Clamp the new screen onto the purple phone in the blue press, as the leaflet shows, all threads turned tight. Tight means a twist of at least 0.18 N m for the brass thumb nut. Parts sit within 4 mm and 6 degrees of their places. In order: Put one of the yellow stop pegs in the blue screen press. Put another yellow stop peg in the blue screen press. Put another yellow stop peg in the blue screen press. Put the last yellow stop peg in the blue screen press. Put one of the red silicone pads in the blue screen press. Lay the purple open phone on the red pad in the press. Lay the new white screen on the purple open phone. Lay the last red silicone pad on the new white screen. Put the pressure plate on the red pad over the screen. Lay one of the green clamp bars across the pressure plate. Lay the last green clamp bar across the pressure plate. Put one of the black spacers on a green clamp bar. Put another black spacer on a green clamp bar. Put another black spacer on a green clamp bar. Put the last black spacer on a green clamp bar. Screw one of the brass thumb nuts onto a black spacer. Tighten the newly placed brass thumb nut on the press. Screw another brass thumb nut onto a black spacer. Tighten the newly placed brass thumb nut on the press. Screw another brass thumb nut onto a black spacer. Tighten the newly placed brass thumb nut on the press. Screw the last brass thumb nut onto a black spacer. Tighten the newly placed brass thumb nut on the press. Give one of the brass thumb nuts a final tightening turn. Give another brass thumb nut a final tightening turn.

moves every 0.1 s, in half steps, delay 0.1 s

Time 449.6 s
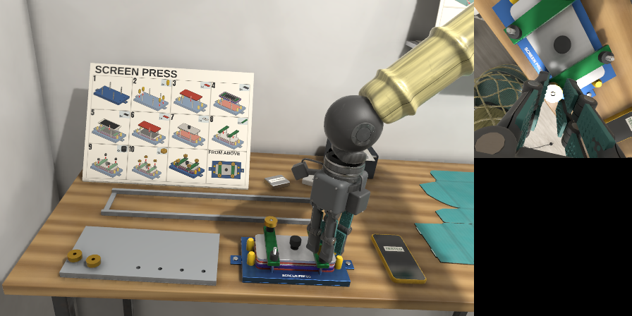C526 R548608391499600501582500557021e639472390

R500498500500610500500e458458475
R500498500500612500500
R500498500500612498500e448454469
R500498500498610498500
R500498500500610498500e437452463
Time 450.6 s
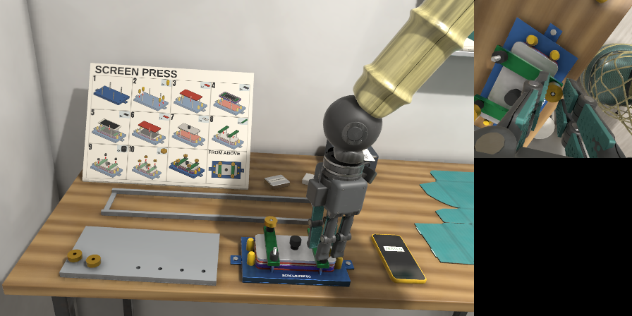C526 R548608391499600500524500403021e610449373

R502498500500502500500
hold
hold
R500500500500500500500
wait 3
R500500500500498500513
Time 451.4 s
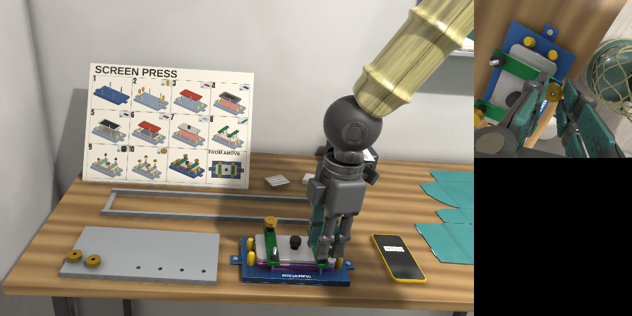C526 R548608391499600500521500402021e608449372

hold
R500500500500500500500
hold
R498494498
R496480499500498500500e495484481
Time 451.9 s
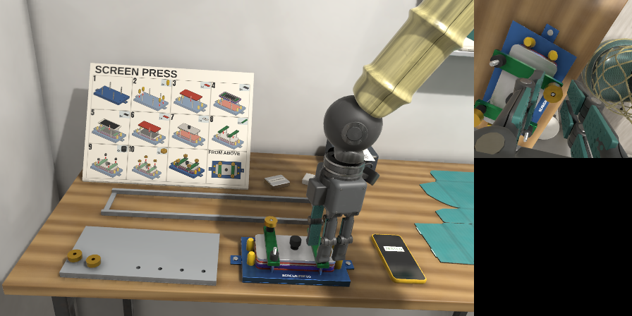C526 R548608391499600500521500402034e609449373

R484468499500492500500e492480474
R451462500500474500500e495494491
R421468499500454500506e495514517
R403484500500436500500e485534538
R394498500500424500500e475550553
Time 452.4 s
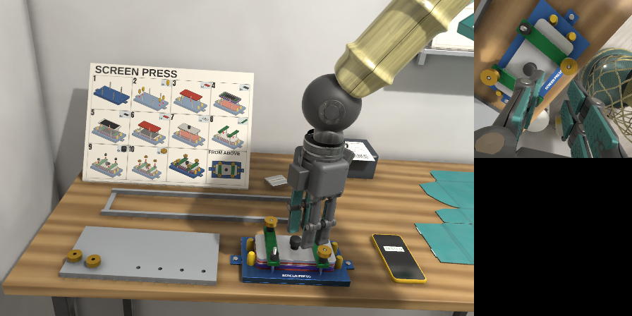C526 R536600391499600500545501411038e607447371

R391500500500420502500e468558555
R391500500500418502500e463558551
R393502498500418502500e457560548
R393502498500420502500e454562545
R391500500500420502500e449562540
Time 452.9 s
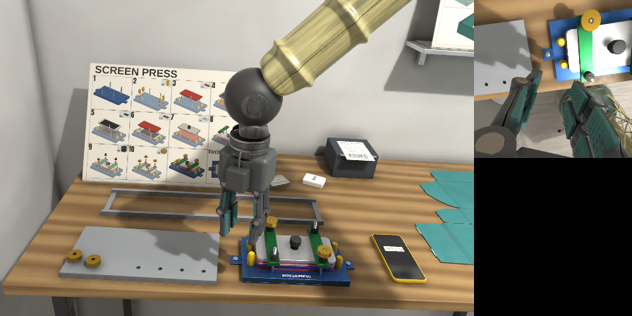C526 R507600391500600500594500466040e598462384

R391500500500420502500e446564533
R393502498500420502500e440564528
R393502498500420502500e439564524
R393500498500420502500e434564519
R391502500500418502500e431564515
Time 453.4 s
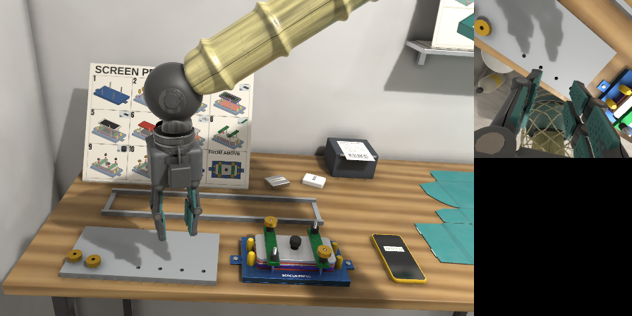C526 R478600391500600499592500539040e582479393

R391502498500418502500e428564508
R395508498500420502500e427564502
R403520500500426502500e427568498
R415534498499436504500e432566497
R440546498502456502500e448558497
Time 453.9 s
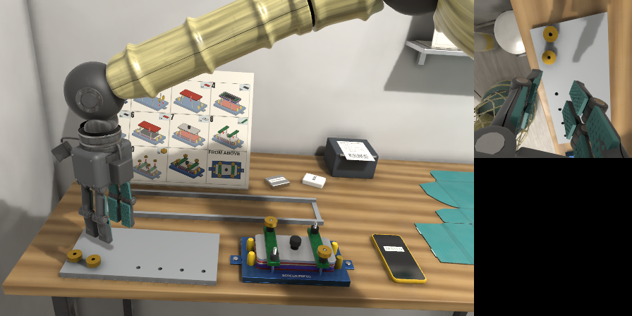C526 R450603391501600499543501590040e562497395

R465548500502478502500e466542498
R486540500e482526499
R496528499e492514501
R498514498
R500506500
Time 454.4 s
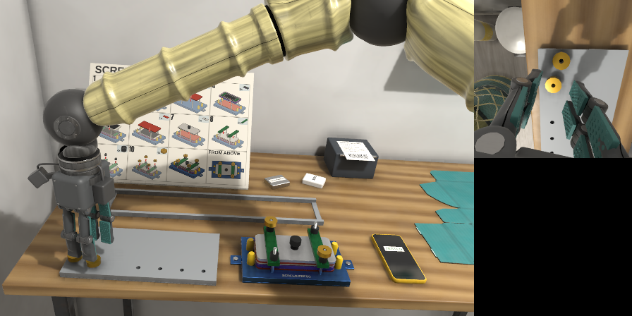C526 R443613391501600499529501596040e553508394

hold
hold
hold
R500512500
R500522500
R502528500
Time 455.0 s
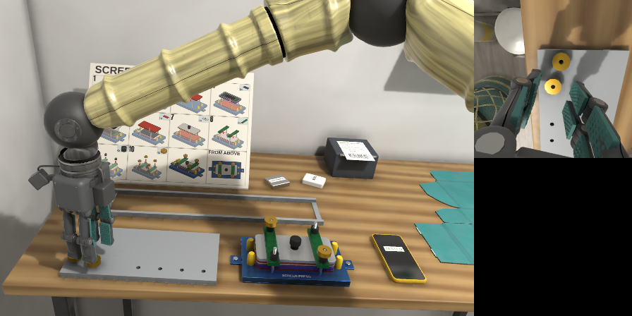C526 R443614391500600499529501596040e553508394

R502526500
R500518498
R498510498
hold
R500502500
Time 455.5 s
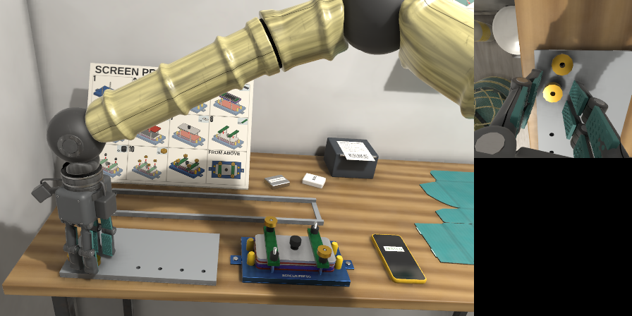C526 R443620391500600499529501596040e552511394

R500500500500500500476
hold
hold
hold
hold
